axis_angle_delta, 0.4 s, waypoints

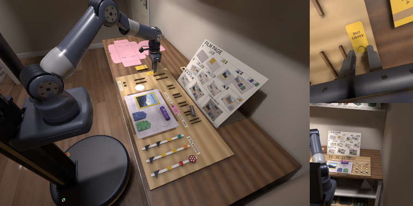R 609 262 48, -1 0 -100, 2 100 0, 25. Base. Camera 307 -550 594, 25 65 -72, 94 -35 1

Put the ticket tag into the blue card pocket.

position: 0.1 -0.1 -1.7; rotation: 0.18 -0.98 0.02 0.1
base: 0.0 0.0 0.0
